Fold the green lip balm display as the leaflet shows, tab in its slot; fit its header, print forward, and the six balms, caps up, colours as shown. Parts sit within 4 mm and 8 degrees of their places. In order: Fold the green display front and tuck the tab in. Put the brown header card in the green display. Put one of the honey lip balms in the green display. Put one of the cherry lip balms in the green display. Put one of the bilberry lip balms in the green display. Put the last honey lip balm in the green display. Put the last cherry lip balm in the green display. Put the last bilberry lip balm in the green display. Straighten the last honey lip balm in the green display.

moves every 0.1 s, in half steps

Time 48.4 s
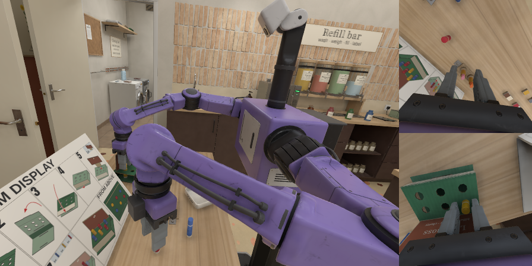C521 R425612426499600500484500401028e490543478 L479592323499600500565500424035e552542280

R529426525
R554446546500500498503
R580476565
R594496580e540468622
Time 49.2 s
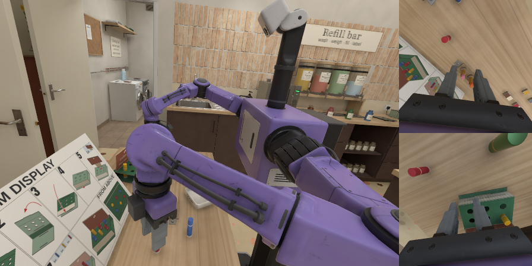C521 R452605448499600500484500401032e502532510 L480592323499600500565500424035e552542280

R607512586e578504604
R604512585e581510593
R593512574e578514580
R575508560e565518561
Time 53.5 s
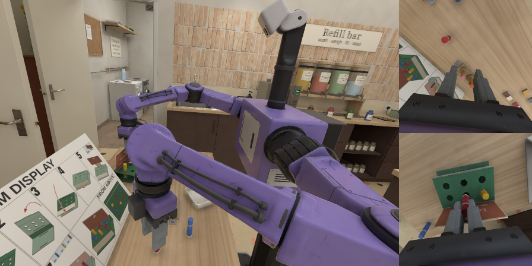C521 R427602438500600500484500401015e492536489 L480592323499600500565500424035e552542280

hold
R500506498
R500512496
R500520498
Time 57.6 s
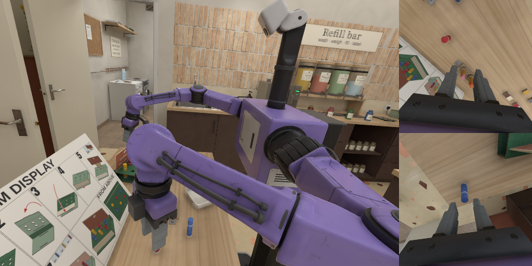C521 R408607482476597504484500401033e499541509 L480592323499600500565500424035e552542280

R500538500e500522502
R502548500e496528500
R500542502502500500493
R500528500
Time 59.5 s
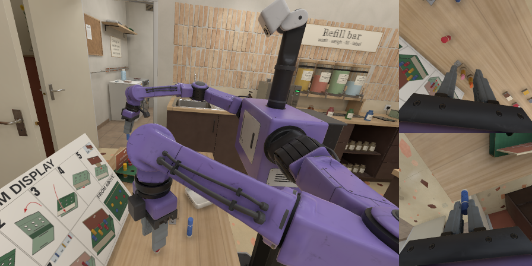C521 R409593479476597504484500401015e500537509 L480592323499600500565500424035e552542280

R542422431e512456499
R554434411e511456495
R563440400e509456489
R566446396e506458483
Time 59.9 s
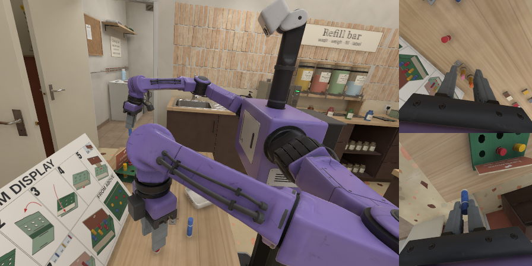C521 R418582465476597504484500401015e502529509 L480592323499600500565500424035e552542280

R563456402
R556470411
R541496433
R527522455
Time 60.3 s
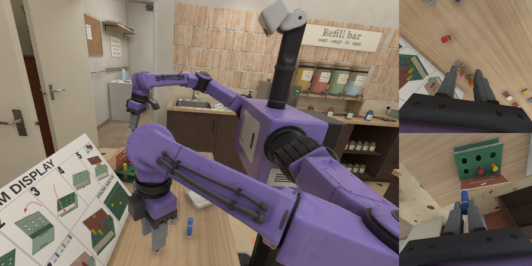C521 R427577451476597505484501401015e502523505 L480592323499600500565500424035e552542280

R513548476
R505564491498500500500e493526507
R502572498e491532509
R500572502e491534509
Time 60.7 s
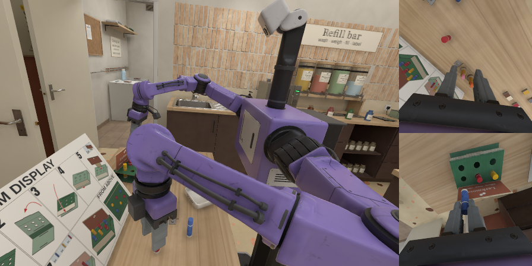C521 R428588449476597504483500401015e501526505 L479592323499600500565500424035e552542280

R502572502e491532505
R502572500
R500562500
R500550500
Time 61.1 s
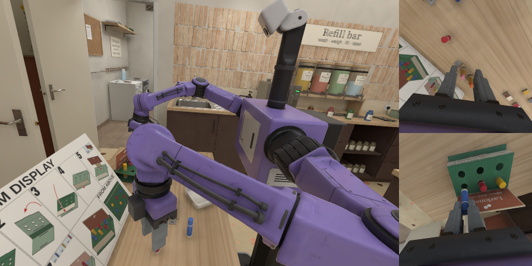C521 R428599449476597504483500401015e499531506 L480592323499600500565500424035e552542280

R500532500
hold
hold
hold
R500506500
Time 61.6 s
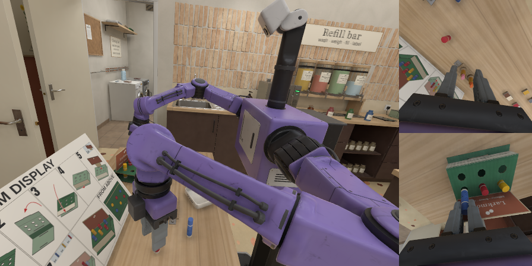C521 R428602449476597504484500401015e499533506 L480592323499600500565500424035e552542280

R500512500
R500520500
R500526500
R500538500e494522499
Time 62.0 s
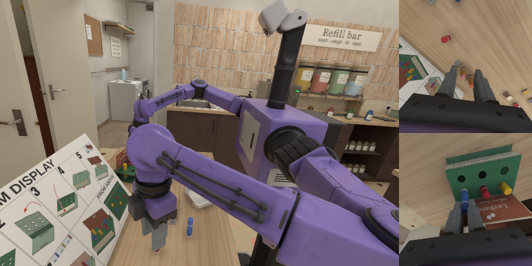C521 R428606449476597504484500401015e498534505 L480592323499600500565500424035e552542280

R500548500e494524499
R500548500e494526499
R500542500
R500528500
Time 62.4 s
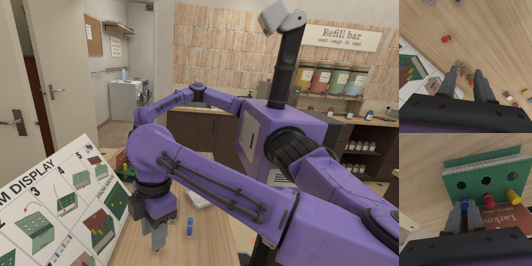C521 R428614449476597504483500401015e497538505 L479592323499600500565500424035e552542280

hold
hold
hold
R500500502500500500513
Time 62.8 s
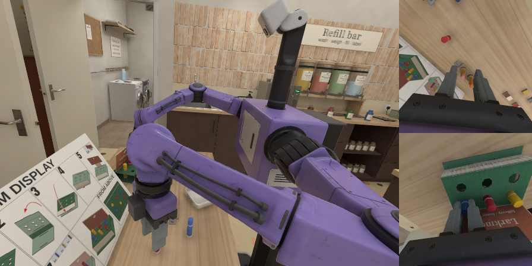C521 R428615449476597504484500401017e497538505 L480592323499600500565500424035e552542280

hold
hold
hold
R506482499500500498500
R518452500500500496500
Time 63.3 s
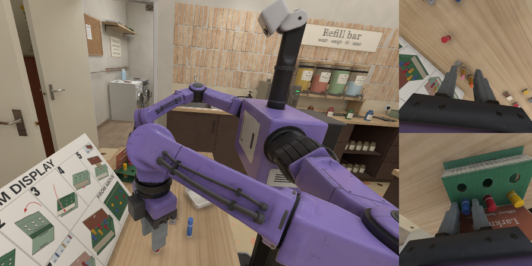C521 R428614449476597504484500401028e497538505 L480592323499600500565500424035e552542280

R548440498499500492503e519466522
R588454498498500484500e526472537
R625480498497500476500
R643496500495500472500
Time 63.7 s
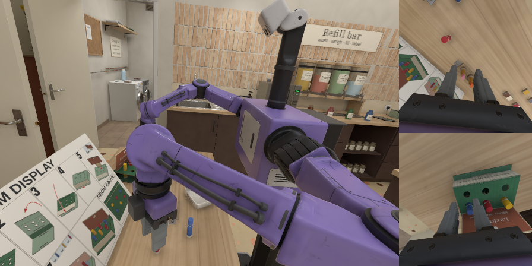C521 R440606448483598503483500401031e501533510 L480592323499600500565500424035e552542280

R651502499495500470503e536484546
R653504498495500470500e535490544
R653502498496500468500e533494538
R653502498496500468500e532496537
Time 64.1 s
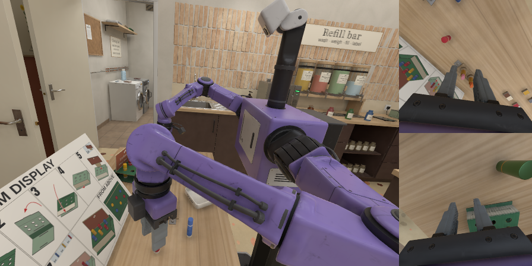C521 R465607448499600499483499401034e508531518 L480592323499600500565500424035e552542280

R653502498496500468500e532498535
R653502498497500470500e532500535
R643502498497500472500e528502529
R625500498497500474500e523504526
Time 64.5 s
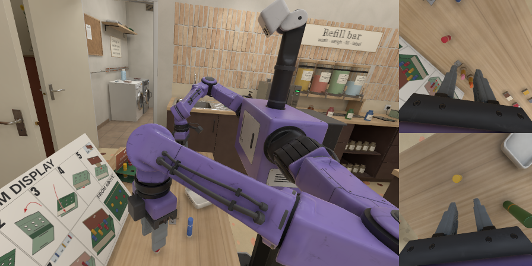C521 R490607448515599497483500401034e513530524 L480592323499600500565500424035e552542280

R593500499498500480500
R552500500
hold
hold
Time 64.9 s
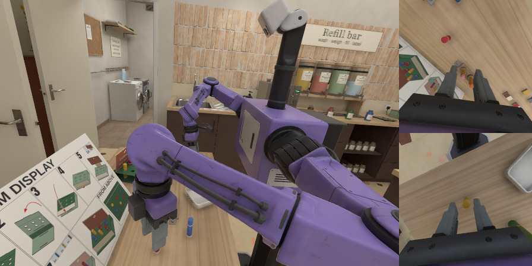C521 R502607448523597496483500401034e515531526 L480592323499600500565500424035e552542280

hold
R500520500
R500538500
R500548500
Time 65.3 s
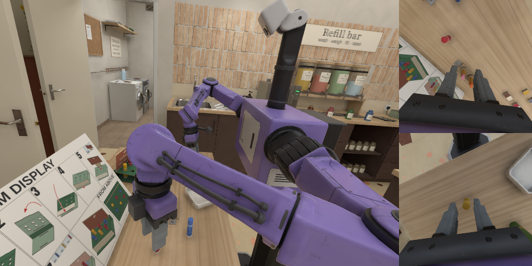C521 R502610448523597496483500401034e514532526 L480592323499600500565500424035e552542280

R500542500500500500492
R500528500
R500514500
hold
